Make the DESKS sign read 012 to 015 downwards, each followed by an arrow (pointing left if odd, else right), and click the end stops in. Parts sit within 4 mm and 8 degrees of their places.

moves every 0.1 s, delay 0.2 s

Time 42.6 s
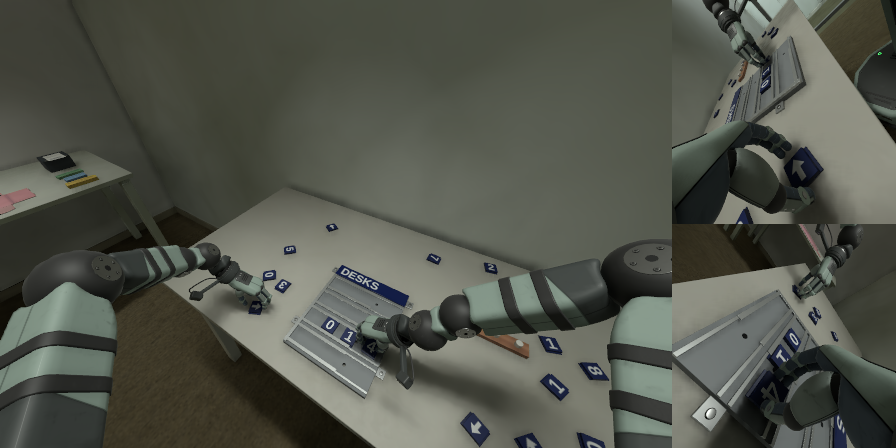C539 R527657321503600505418500557026t512522604i520561605m505561605r491536547e594556292 L443660352500600500400500510044t513489605i520432606m506433606r492466555e418569300

R498504496 L501501499t500496500i500505500m500506500
R497504496499500501500 Lt500496500i500506500m500506500
R498504497498500501500t502510498i500495499m500495499 Lt500501500i500506500m500501500
R498504498497500502500t502503500i500498500m500498500 L500499499t500499500i500501500m500502499
R498504499497500502500t501500500i500501500m500500499 L500498499t500492499i500502499m499504498
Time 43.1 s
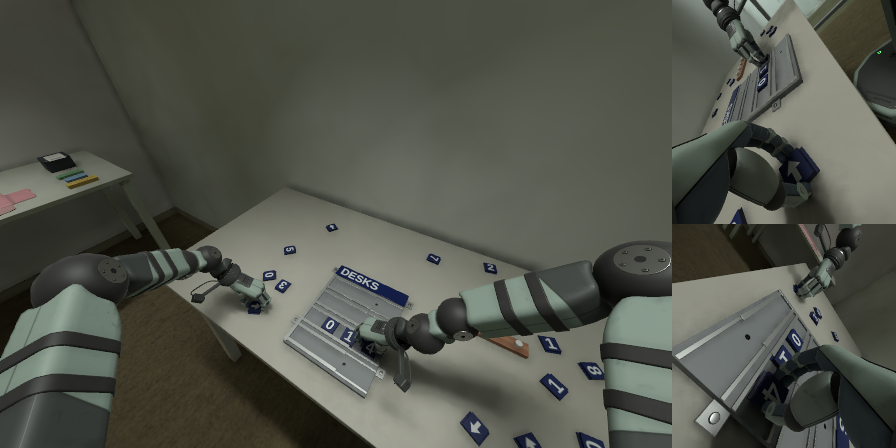C539 R525657321503600505418500557026t510522604i520560605m505562605r491536547e593557294 L443661352500600500400500510035t513487605i520440606m506440606r492466555e418570301

R498503501497500502500t502500500m500501500 L500493499t501486498i499504499m499506498r500500498
R497503502t502499500i500502500m500502500 L501488499t501483497i499507499m500507498
R493503505499500501500t502500500i500502500m500502500 L504484498500501501500i499507499r500500498
R488504508499500501500t502499500i500504500m500504500 L510481495t500487497i500508498m500508498r500500498
R484504510t503496500i500507500m500507500r500499502 L519479492500503500500t500493499i500506499m500506499r500500498
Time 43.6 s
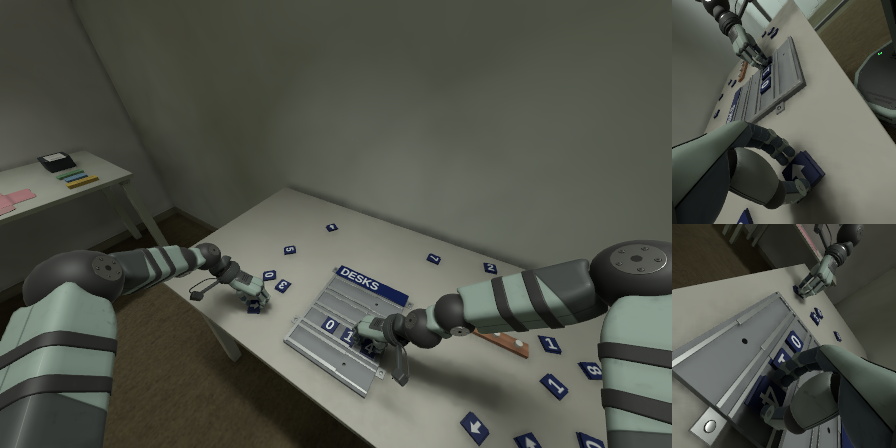C539 R524657322501600501418500557034t510515604i520562605m505563605r491536547e591557295 L444656352500600501401500510016t514474603i519445605m505446604r492466553e418567300

R484504510t503495500i500507500m500507500r500498505 L526479490500504500500t499507502i501498501m500498502r500501503e507479497
R489504506t504497500r500498506 L519487493499503500500t499505502i501499501m500499502
R495503501i500502500m500501500r500499505 Lt499502502i501502501m500502502r500500503
Rt503504501r500500504
Rt502504501 Lt500497501i500504500m500505500
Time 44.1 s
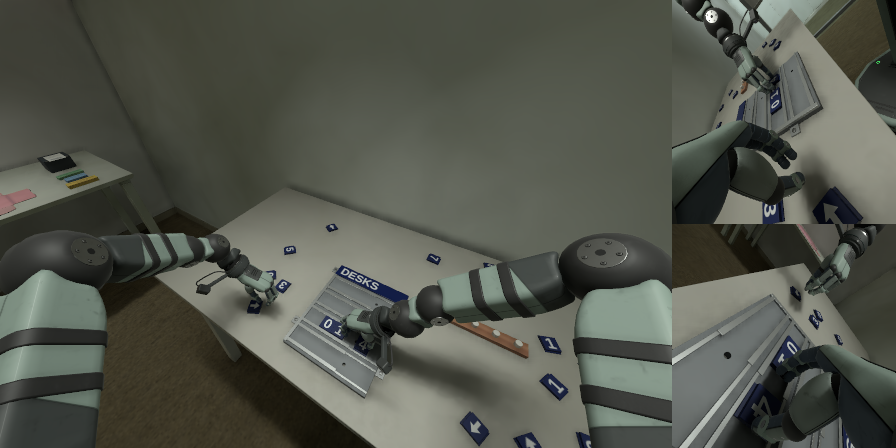C539 R517658326501600500418501557051t512506604i520569605m505570605r492534553e585558298 L452649349500600500401500514013t513474604i520448605m505449605r492467555e421558299

R500499499500500500500 Lt500496500i500505500m500506500
Rt503505500 Lt500495500i500505500m500506500
Rt502504500 Lt500495500i500505500m500505500
Lt500495500i499505500
Lt500495500
